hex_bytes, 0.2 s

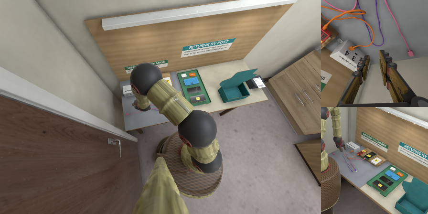R -224 955 407, -41 81 42, -36 28 -89, 27. Base. Camera 1054, 0 93 36, 100 0 0

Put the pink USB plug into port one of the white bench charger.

6FA9C084F6EB8E25A2CC5800800800
